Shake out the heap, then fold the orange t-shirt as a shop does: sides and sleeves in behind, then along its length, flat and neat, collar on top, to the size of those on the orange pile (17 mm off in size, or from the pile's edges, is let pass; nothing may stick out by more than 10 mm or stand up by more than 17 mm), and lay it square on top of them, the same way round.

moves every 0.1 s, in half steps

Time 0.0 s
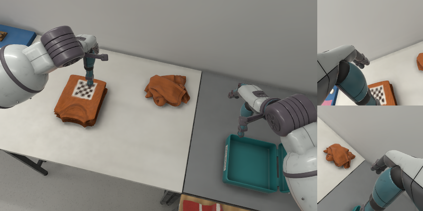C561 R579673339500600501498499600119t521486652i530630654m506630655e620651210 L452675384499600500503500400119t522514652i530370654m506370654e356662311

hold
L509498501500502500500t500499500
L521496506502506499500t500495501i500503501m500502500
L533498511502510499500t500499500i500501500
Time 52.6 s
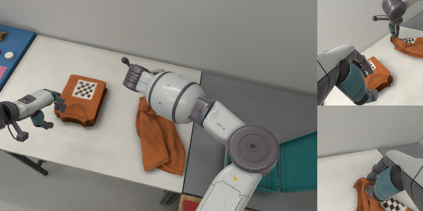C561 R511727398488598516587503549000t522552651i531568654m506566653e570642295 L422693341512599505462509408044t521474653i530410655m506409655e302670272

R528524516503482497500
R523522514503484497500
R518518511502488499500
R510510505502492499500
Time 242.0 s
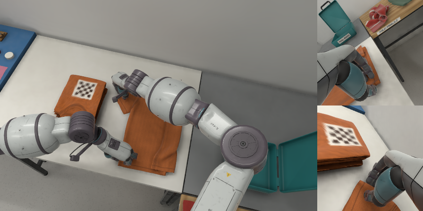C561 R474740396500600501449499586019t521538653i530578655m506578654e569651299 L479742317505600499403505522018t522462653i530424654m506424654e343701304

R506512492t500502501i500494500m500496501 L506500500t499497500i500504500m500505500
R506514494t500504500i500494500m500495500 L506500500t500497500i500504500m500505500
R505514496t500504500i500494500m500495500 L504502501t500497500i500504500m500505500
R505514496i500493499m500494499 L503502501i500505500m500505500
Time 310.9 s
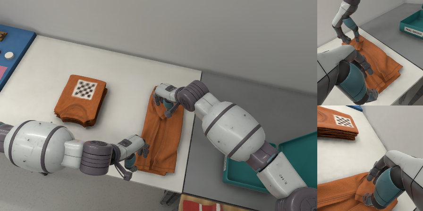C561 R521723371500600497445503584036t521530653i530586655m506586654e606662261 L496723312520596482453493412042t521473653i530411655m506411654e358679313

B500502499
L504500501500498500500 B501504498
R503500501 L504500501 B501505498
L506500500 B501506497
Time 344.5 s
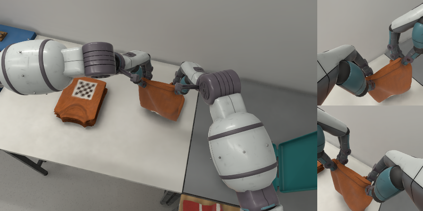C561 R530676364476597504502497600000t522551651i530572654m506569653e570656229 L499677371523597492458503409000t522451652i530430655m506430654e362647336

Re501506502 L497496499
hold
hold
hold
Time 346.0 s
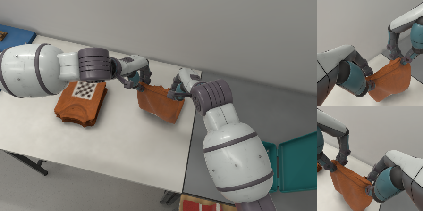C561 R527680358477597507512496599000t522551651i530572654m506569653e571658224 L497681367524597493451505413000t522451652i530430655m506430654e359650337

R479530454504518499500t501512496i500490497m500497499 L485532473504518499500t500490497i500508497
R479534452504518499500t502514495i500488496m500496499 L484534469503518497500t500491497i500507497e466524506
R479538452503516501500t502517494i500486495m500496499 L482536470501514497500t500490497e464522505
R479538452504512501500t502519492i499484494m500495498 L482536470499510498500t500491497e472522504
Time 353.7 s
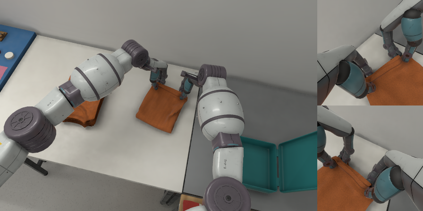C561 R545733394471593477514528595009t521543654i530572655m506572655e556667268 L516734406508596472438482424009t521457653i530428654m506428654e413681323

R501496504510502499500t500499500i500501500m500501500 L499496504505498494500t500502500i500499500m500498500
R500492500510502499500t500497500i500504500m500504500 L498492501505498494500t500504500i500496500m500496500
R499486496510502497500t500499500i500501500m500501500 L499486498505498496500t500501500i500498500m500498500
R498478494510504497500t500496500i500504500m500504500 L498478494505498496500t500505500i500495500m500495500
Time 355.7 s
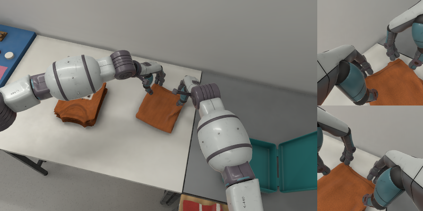C561 R540723382477597503522502597041t521527653i530589655m506589655e567664243 L511725395520597487442501419042t521473653i530411654m506411654e380676337

R479506454510504499500 L478504457505498494500e441492512
R479506452510502499500 L479502454506498494500
R478504450510502499500e519518446 L481504452506498494500
R476504451510504499500t501501500 L479506452506498494500
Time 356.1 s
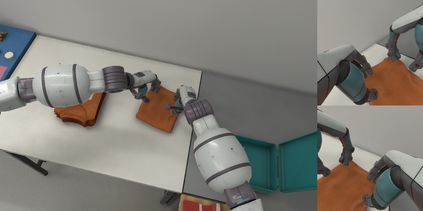C561 R535724372478597512525494597041t521527653i530588655m506588654e571667230 L506725385525597493444508418040t521472653i530412654m506412654e367675339

R476506451510504499500 L478506455507496496500t500497500i500501500m500501500
R476506451510504497500 L479506454507496496500t500499500e461498504
R477504453508502498500 L479506454505498496500e465498502
R478504455508502500500i500499500 L480504456505498496500t500501500i500499500e467504502
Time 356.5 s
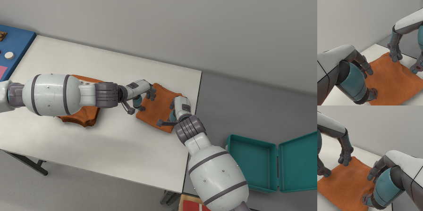C561 R530725362481596520527486595040t522528654i530588655m506588654e573670219 L502726375528596499446515417038t521471653i530413654m506412654e358675340

R478506457508504500500 L481506460507496496500i500500501e473508502
R481506460508504500500 L484506461505496496500e475508501
R482504464508502498500 L485504465505498496500i500501500e479508500
R485504467506502498500t500501500m500499500 L486504469505498496500e479508500
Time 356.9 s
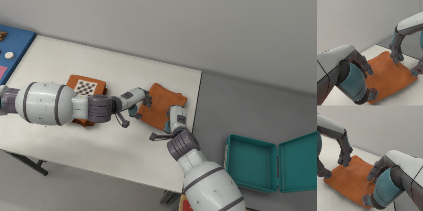C561 R526726354483595527529479593040t522528654i530587655m506588654e574673209 L499727367532595505449521417039t521472653i530413655m506413654e352677341

R487504473506502498500 L488506474503498497500
R489504478 L492504480501500497500
R492502488503500501500 L496500489502500499500
R499500496
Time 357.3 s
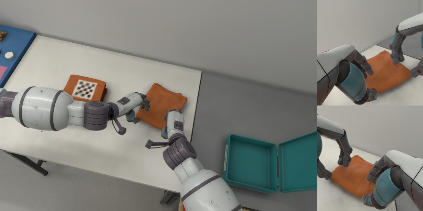C561 R524726350483594530530476592038t522529654i530587655m506587654e574674204 L497728364533594507450524417039t521472653i530413655m506413654e350679341

hold
hold
R500510500 L500510500
R500520500 L500520500
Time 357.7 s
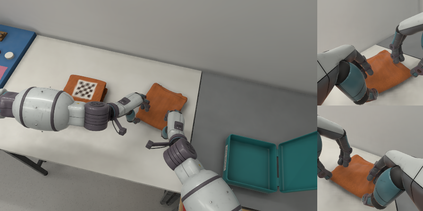C561 R524728350483594529530476592038t522529654i530587655m506587654e574675204 L497729364533594507450524417039t521472653i530413655m506413654e350679341

R500526500 L500526500
R501528502 L501528502e502514499
R500530500 L500532500e502512499
R500532500 L500532500
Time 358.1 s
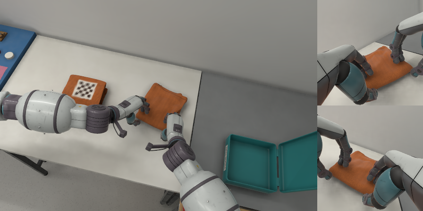C561 R524734350483594529530477592038t522529654i530587655m506587654e574675205 L497735364533594507450524417039t521472653i530413655m506413654e350682341

R500530500 L500530500
R500528500 L500528500
R502522499 L500522500
R500516500t500502500i500498500m500498500 L500516500t500499500i500502500m500502500
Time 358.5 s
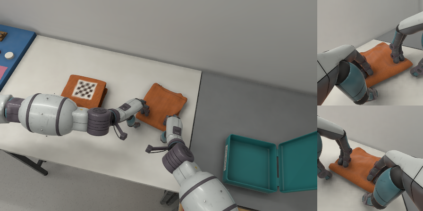C561 R524739350483594530530476592038t522529653i530587655m506587654e574676206 L497740364533594507450524417038t521471653i530413655m506413654e350687340

R500512500502500499500t500504500m500499500 L500510500i500501500m500501500
R501512504t500507499i500495499m500498500 L503508503501500497500t500495499i500504499m500502499
R502512508504502499500t501512497i500492498m500496499 L504508505503498497500t501488498i500508498m500504499
R502510508506502498500t500511497i500492498m500495499 L504508505505498496500t501487498i500509498m500505499
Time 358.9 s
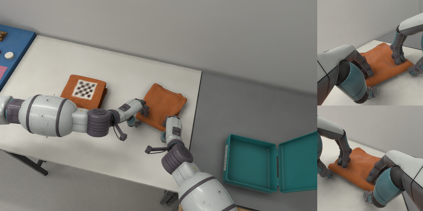C561 R525740351484594532531474592023t523539651i530580653m506584654e574676206 L497741364534594509451526417025t522463652i530419653m506416653e350688340

R501506504506502498500t500512497i500491498m500495499 L503506503505498496500t501483496i500511498m500506499
R501502502506502498500t500506499i500495499 L503502501505498496500t501487497i500509498m500506499
R501502502506502498500t501511497i500492498m500495499 L501502502505498496500t501486495i499510497m500507498
R501504504506500498500t501511497i500491498m500494499 L501502504505498496500t501490497i499508498m500507499
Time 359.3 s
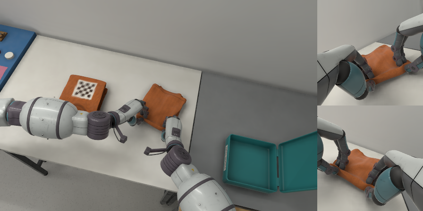C561 R525740352486592536531470590006t523549649i530573652m506579653e574676206 L498741365537592513453531417004t523449648i529428652m506422652e350691340

R501504504508500498500 L501502504505498496500e502504499
R501504502508502498500t500508497i500493498m500495499 L501504504505498496500i500508498m500505499
R501504502508504498500 L501504504507498496500t500492498i500509498m500505499
R501504504508504500500t500509497i499493498m500495499 L501504504509498495500t500491497m500505499
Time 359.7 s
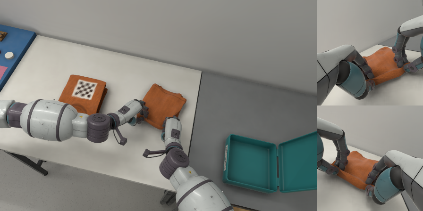C561 R525740352488591541532465588002t523551649i530571652m506575652e574677205 L498741365539590517454535418002t523449649i529428653m506425652e350692340

R501504504510502499500t501510497i499492498 L501504504508498493500t500490497i500510497m500505499
R501504502511502496500t501511496i499491497m500495499 L501504504508496493500t501488496i500511496m501506499
R501504502513504496500t501513496i500489497m501495499 L501504504510496493500
R501504502513504496500 L501506502512496492500i500512496
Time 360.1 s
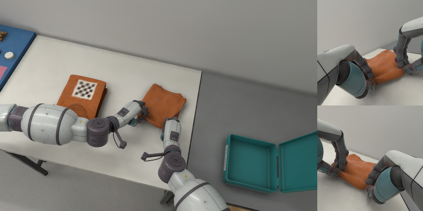C561 R525740353491586550533455583000t523551650i530570653m506573653e574678205 L499741366544586525458544421000t523449650i529429653m506428653e349697339

R501504502m500495499 Lt500489496i500511496
Rt501511496i500490497 L501504502t500490497i500511497
Rt500509497i500491497 Lt500491497i500510497
Rt500510497 Lt500488496i499512496m500505498
Rt501511497i499491497m501496499 Lt500486495i499512495m500506498
Rt501514495i499489496m501495498 Lt501485495i499513495
Rt501517493i499487495m500494498 Lt501484494i500514495m500506498
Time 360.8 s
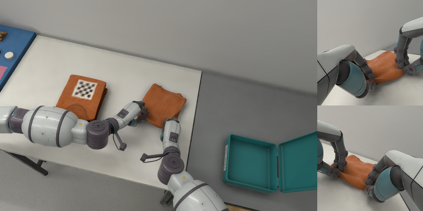C561 R525740353492585552533454582000t523551651i530570654m506572653e574678205 L499741366545585527460547421000t523449650i529429654m506428653e349700339

Ri499486495m500493498
Lt501483493i500515494m500507497
Rt502517493
Rt502518493i500485494m500493497
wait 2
R503494503m501493497 L501494504i500515494e501488502
R504484505498500501500t502519492 L502484506498500501500e503478503
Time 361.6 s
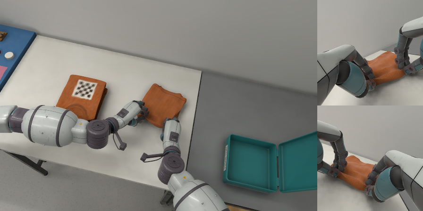C561 R525739353492585552533454582000t522552651i530570654m505569653e574678205 L499741366545585527460547421000t523449651i530429654m506429653e349699339

R502474508496500501500 L502474508497500503500e504472505
R502468508496498501500 L502468508497500503500e504470505
R502464508496498501500 L504462507497502503500e504466505
R504460507496498501500 L504458507495502504500e504464505
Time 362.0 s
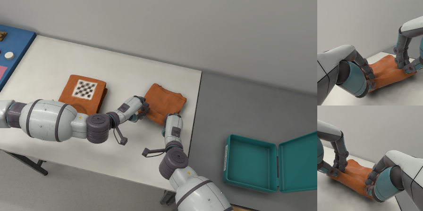C561 R526732355490587549533457584000t523552651i530570654m506568653e574677204 L500733368543587525458544420000t524449651i531430654m506430653e350692340

R505456509494498502500 L505456509e506462505
R505456509494500502500 L505456509496502501500
R503456510494500502500 L505456509495502504500
R503458510494498502500 L503458510495502504500
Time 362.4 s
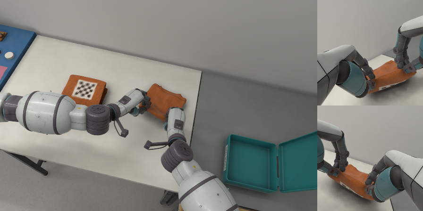C561 R527724356489588545533460586000t522552651i530570654m506568653e574675205 L501725370542588522457540419000t524449651i531430654m506430653e351685340

R505460509496498501500 L504460507497502503500e503462501
R505464509496500501500 L504464505497500503500e504464501
R502468508496500501500 L504468505496500501500i499515494e504472501
R502474506 L502476506496502501500
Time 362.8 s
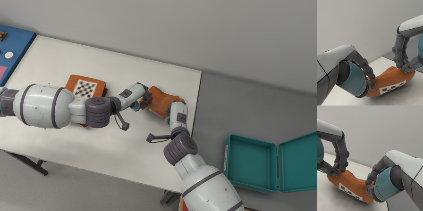C561 R528715358488590542532463587000t522552651i530570654m506568653e574673207 L501717371540590518455537419000t524449651i531430654m506430653e352678341

R501486504i499485494 L501484504m500506498
hold
L500502500
Li498516494
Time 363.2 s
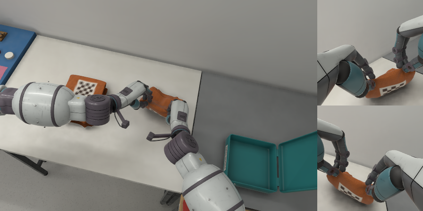C561 R528714359488590542532463587000t522552651i529570654m506567653e574672207 L501715372540590518455536419000t524449651i531430654m505431653e352676341

Lt501482493
Li499516494
hold
L497500499t501481493m501506498
hold
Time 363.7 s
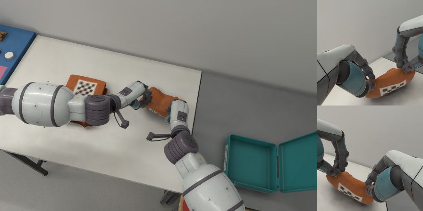C561 R528714359488590542532463587000t522552651i529570654m506567653e574672207 L501715371540590518455536419000t523449651i530430654m506431654e352676341

hold
Li499517494m500507497
Lt501481492i499517493
R499494496498498501500 L497494497t501480492
R493480492496496501500 L493480492499498503500i499517493
R490466488496496501500 L490466487497496503500
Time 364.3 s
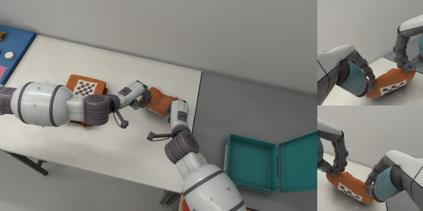C561 R527712358487590541531465588000t522552651i529570654m506567653e574672206 L500714371539590518455536418000t523450651i529430655m505432654e351675341

R490458487496496499500 L488458481495498504500
R490456487494494500500 L487456479495498504500e491462499
R487454485494494502500 L485454479495498504500e495458497
R488452483494494502500 L485452479495496504500e497458497
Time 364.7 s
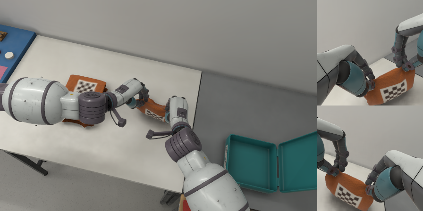C561 R524703354485592537528468590000t522552651i529570654m506567653e574671205 L497704366537592515456532416000t523449651i529430655m505432654e350668340

R488454483494494502500 L485454478495496504500
R486456483494494502500 L485456478495498504500
R486460481494494502500 L485460478495498504500
R486466481494494500500 L484464476495496504500
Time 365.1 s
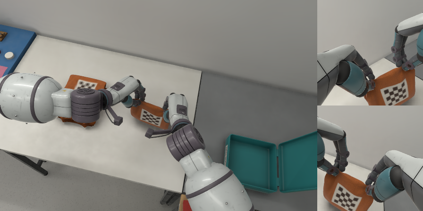C561 R521693350482593533524472593000t522552651i529570654m506567652e574669204 L494695361535593513457528414000t523450651i529430655m505432654e348661340

R487468479494494500500 L483468472495496504500e494468495
R484470476492494502500 L482470470495498504500
R483470474492494502500 L481470466495498504500
R481470472494492500500 L480472464493496504500
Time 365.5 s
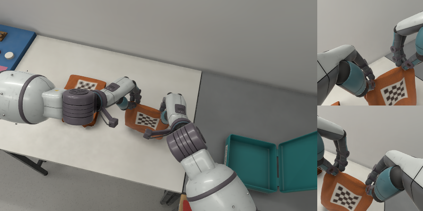C561 R518687345480594527520477595000t522552651i529570654m506567652e574668204 L490688355533594510459524412000t523450652i529430655m505432654e347656339

R480472471494492500500 L480472462493496504500
R482472470492492502500t502518493e500498500 L482472462493496504500e496470493
R482474470492492502500 L480474462495496504500e496470493
R484478469494492500500 L480476462495496504500e492474494
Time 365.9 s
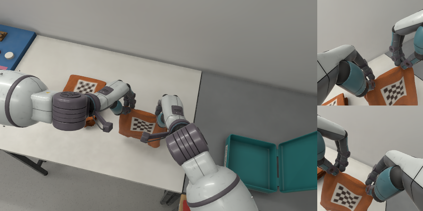C561 R514681338478595522515481597000t522552651i529570654m506567652e574668203 L486682346530595507461519410000t523450652i529430655m505432654e345650338

R485478471494494500500i500484494 L481478466495496504500
R484480476494494502500 L484480469495496504500
R485484479494494502500 L485484473495496504500
R490486482t502518492m500495498 L489488478
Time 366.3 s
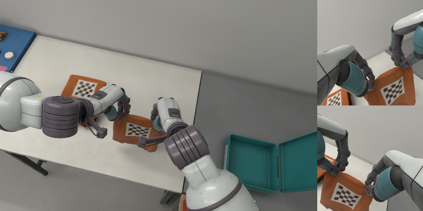C561 R510677332477596517510485598000t522553651i530569654m506567652e574668202 L482678339528596505464515408000t523450652i529430655m505432654e345646337

R492488488496496501500 L491490484496500501500
R496494493 L495494489
R497498499
hold
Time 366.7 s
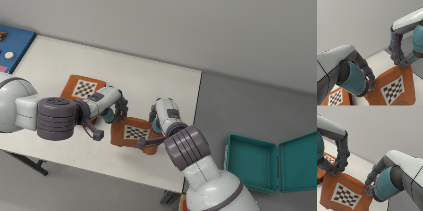C561 R509675330477596515509486599000t522553651i530569654m506566652e574667202 L480677337528596503464514408000t523450652i529430655m505432654e344646337

R500500500
hold
hold
hold
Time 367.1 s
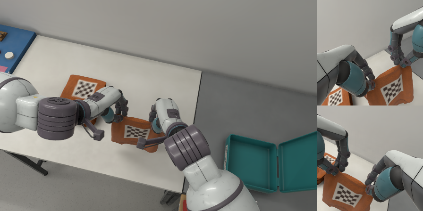C561 R509675330476596515509487599000t522553651i530569654m506566652e574667202 L480677337528596503464513408000t523450652i529430655m505432654e344646337

hold
hold
hold
hold
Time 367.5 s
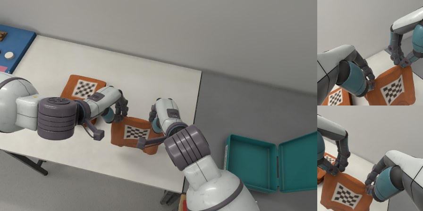C561 R509675330476596515509487599000t522553651i530569654m506566652e574667202 L481677337528596503464513408000t523450652i529430655m505432654e344646337

hold
hold
hold
hold
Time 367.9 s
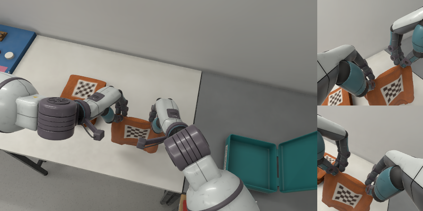C561 R509675330476596515509487599000t522553651i530569654m506566652e574667202 L480677337528596503464513408000t523450652i529430655m505432654e344646337

hold
hold
hold
R502500508 L503498510500498500500
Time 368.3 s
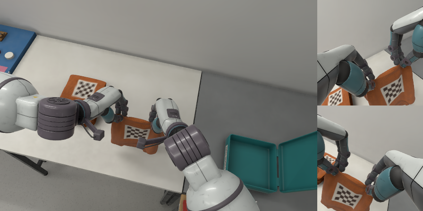C561 R509675330476596515509487599000t522553651i530569654m506566652e574667202 L480677337528596503464513408000t523450652i529430655m505432654e344646337

R506498519502500499500 L504498520
R508498531 L507498529502500499500e502498499
R508498539502502499500 L508498539504500499500e500500500
R510498545504502499500 L510496547e503504501
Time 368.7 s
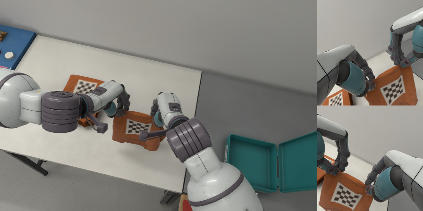C561 R511675336477596516509486599000t522553651i530569654m506566652e574665206 L482676343528596505464515408000t523450652i529430655m505432654e345646337

R514498550 L512498551502498499500e503504501
R514496558504500499500 L513496557504498499500
R515498562504500501500 L515496560506500498500
R516496564506502500500 L516496564505500496500
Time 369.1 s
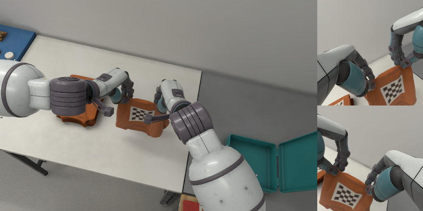C561 R513674347477596518509484598000t522553651i530569654m506566652e573661214 L484676353528596506465516408000t523450652i529430655m505432654e346647337

R516496566 L514496567503498497500e507506502
R514496567506502498500e493486544 L514496567503498497500
R514496567506502498500e493492544 L516496566505498496500
R516500564506502500500e492496542 L516500566506498498500
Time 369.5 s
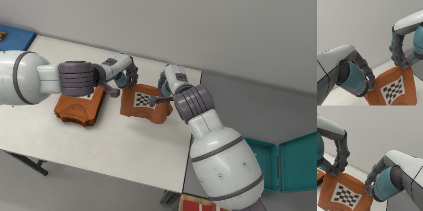C561 R517674363478595521510481598000t522553651i530569654m506566652e571658224 L488675370530595509466519408000t523450652i529430655m505432654e349649338

R516496564506502500500 L516496564506498498500
R514500558506502498500 L514498558505500496500
R512498553506502498500 L513498555505500496500e513510502
R512500551 L510498551505498496500e515506502
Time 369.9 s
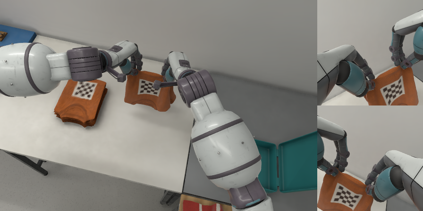C561 R520673375478594524511478597000t522553651i530569654m506566652e569655232 L491674382530595512466522408000t523450652i529430655m505432654e353651338

R514502550504502501500 L511500549e513506500
R514502552506502500500 L512502553504498499500e517504501
R513500555 L515502556506498498500e521508500
R513502557506502498500 L513502555e521508500
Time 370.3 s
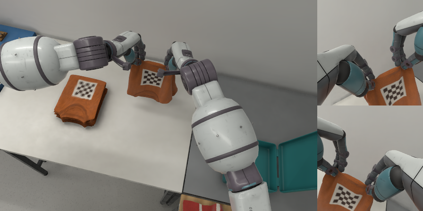C561 R522673387478594527512475596000t522553651i530569654m506566652e566653241 L494674393531594514468525409000t523450652i529430655m505432654e357652338

R513504557 L511504555503500497500e519510500
R513504555506500498500 L513506555505498496500e525508501
R512506553 L513508555
R514504552504502501500 L514504552506498498500
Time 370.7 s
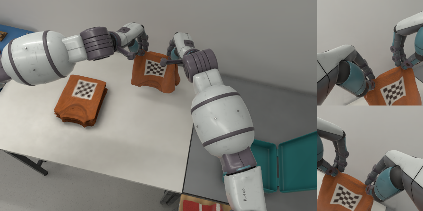C561 R525674399478593529512473595000t522553651i530569654m506566652e563653250 L496676406532593517469527409000t523449652i529430655m505432654e363654338

R513504548506502500500 L513504548
R509506543 L509504543505500496500
R510508539504502499500 L507504537
R508508533504502499500 L506508534504498499500
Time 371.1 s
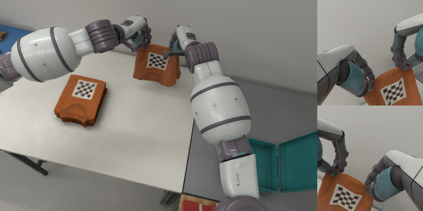C561 R528675410478592532512470595000t522553651i530569654m506566652e559652257 L499676417534592519469530410000t523449652i529430655m505432654e368657338

R506506525506502498500 L506508527504498499500
R505506517 L505508517504498499500e506504498
R503506510504502501500 L503508510504498499500
R499508498 L499508498504498499500
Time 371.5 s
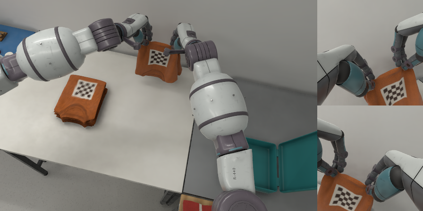C561 R529677415479591535513467594000t522553651i530569654m506566652e558653259 L500678421534592522470532410000t523449651i529430655m505432654e371658337

R498512488504500499500 L496510489503500497500
R495514476 L493514477503500497500
R492518469502500499500 L492518469i500518493
R490520461503502501500 L492520461502500499500e472502504
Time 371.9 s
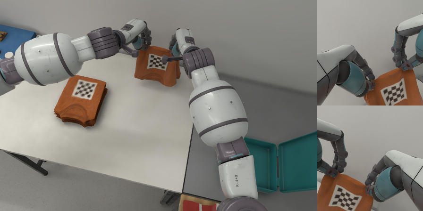C561 R528680411480591537513465593000t522553651i530569654m506566652e561654255 L499682417535590524471535411000t523449651i529430655m505432654e366660339

R491522457e521518460 L491522457e470500503
R490522455503500501500 L491522457502500499500
R491526457 L491524457m501507497
R488526455502500499500 L488526455500498500500
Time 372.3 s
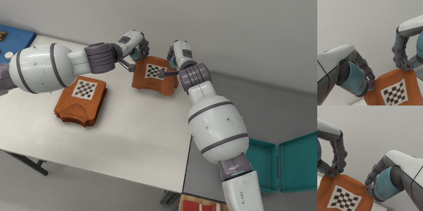C561 R526685401480590539514463592000t522553651i530569654m506566652e565658246 L497686408536590526472537411000t523450652i529430655m506432654e359662339

R488528454 L488528454502498499500e471510503
R486530450 L488530449e473508502
R487532445503500501500 L488532447e473514502
R489534445 L488534447502500499500e478518503
